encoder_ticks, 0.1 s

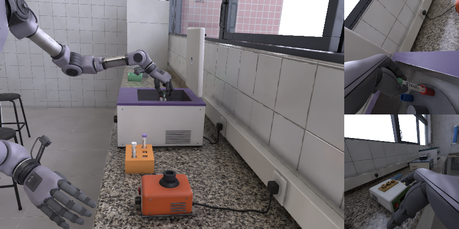R joints -14 8 113 154 34 -94, 502 -228 990, 73 27 -63, 54 -80 28, 96, tips 15 -12 123, 26 105 124, 5 106 125, -16 106 122, -40 102 103. L joints 18 46 81 49 -58 -28, 564 592 1070, 15 23 -96, -96 27 -8, 9, tips 15 -33 124, 21 -57 126, 5 -58 125, -12 -42 56, -28 -39 51. Torso joints 609. Base. Camera 770 -778 1391, -11 95 -29, 99 13 4
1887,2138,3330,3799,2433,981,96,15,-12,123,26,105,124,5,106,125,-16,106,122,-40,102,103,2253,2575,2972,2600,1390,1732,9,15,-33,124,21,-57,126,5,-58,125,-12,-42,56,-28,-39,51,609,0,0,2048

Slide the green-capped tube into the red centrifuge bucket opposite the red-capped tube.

1886,2138,3330,3799,2434,981,96,15,-12,123,26,105,124,5,106,125,-16,106,122,-40,102,103,2245,2573,2970,2602,1404,1731,0,16,-44,121,21,-51,124,5,-55,124,-12,-42,56,-27,-39,51,609,0,0,2048
